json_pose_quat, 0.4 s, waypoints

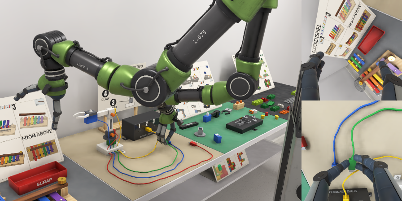R 398 -349 47, 4 -2 -100, 44 90 0, 9, tips 0 -13 144, 12 12 146, -12 14 147. L 715 130 300, 57 -7 -82, -82 -2 -57, 126, tips 0 75 145, 12 -74 147, -12 -74 147. Base. Camera 77 1032 706, 26 -91 -32, -95 -29 5
{"right": {"position": [0.398, -0.349, 0.047], "rotation": [0.022, 0.227, 0.974, -0.004], "gripper": 0.009, "thumb": [0.000, -0.013, 0.144], "index": [0.012, 0.012, 0.146], "middle": [-0.012, 0.014, 0.147]}, "left": {"position": [0.715, 0.130, 0.300], "rotation": [0.185, -0.674, 0.674, -0.239], "gripper": 0.126, "thumb": [0.000, 0.075, 0.145], "index": [0.012, -0.074, 0.147], "middle": [-0.012, -0.074, 0.147]}, "base": [0.000, 0.000, 0.000]}

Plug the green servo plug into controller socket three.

{"right": {"position": [0.437, -0.447, 0.061], "rotation": [0.026, 0.232, 0.972, 0.027], "gripper": 0.000, "thumb": [0.000, 0.011, 0.131], "index": [0.012, -0.007, 0.137], "middle": [-0.012, -0.008, 0.137]}, "left": {"position": [0.716, 0.130, 0.300]}}
